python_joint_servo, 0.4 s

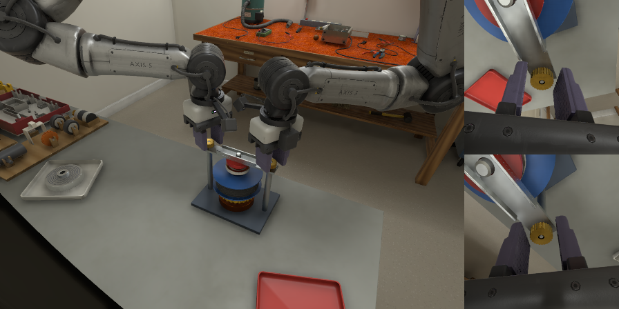R joints 55 13 -130 131 34 -84 -124, 120 -53 171, 0 0 -100, 98 -20 0, 33. L joints -38 13 -40 136 -15 -98 109, 86 98 170, 0 0 -100, -95 31 0, 33. Torso joints 754. Base. Camera 494 321 531, -62 -50 -61, -64 77 2
right.servo_j([0.964, 0.222, -2.268, 2.287, 0.589, -1.467, -2.161])
right.gripper.move(0.033)
left.servo_j([-0.669, 0.235, -0.690, 2.377, -0.258, -1.708, 1.907])
left.gripper.move(0.033)
torso.move(0.754)
base.move(0.000, 0.000, 0.000)

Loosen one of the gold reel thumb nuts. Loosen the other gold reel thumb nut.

right.servo_j([0.737, 0.368, -2.044, 2.283, 0.496, -1.611, -1.549])
left.servo_j([-0.437, 0.438, -0.941, 2.371, -0.118, -1.772, 1.379])
torso.move(0.755)
